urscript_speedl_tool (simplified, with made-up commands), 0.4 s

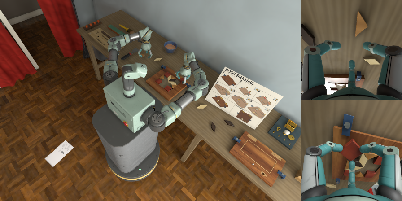R 316 1114 971, -2 100 -3, -88 -3 -46, 47, tips 0 -33 137, 26 15 134, -28 16 134. L 0 1116 1262, -2 100 0, 22 0 97, 61, tips 0 39 141, 33 -19 141, -33 -19 141. Base. Camera 1995, 4 83 56, 100 -4 0

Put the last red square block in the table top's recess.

right: speedl(in_tool([-0.052, 0.050, 0.024, -0.03, 0.01, -0.74]), a=5)
right: rq_move(196)
right: set_thumb([0.000, 0.000, 0.000])
right: set_index([0.000, 0.003, -0.001])
right: set_middle([-0.003, -0.004, 0.002])
left: speedl(in_tool([0.056, 0.084, 0.042, 0.00, -0.02, -0.62]), a=5)
left: rq_move(144)
left: set_thumb([0.000, 0.000, 0.000])
left: set_index([0.000, 0.000, 0.000])
left: set_middle([0.000, 0.000, 0.000])
set_base([0.000, 0.000, 0.000])
